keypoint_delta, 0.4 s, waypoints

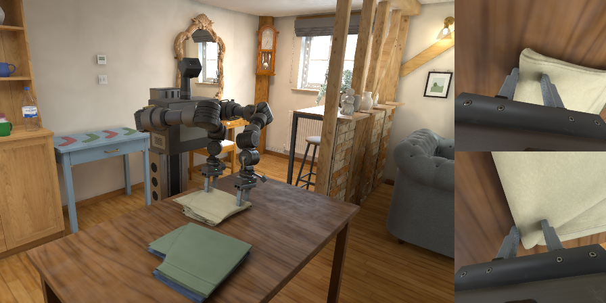R -66 595 1374, -8 98 -16, -65 -17 -74, 41. L 86 595 1234, -12 98 -13, -65 -18 -74, 40. Base. Camera 612, 1 28 96, 100 -3 0

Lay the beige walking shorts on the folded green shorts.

R498502498491498489503499503 L499503499503499502490498488 B500500500
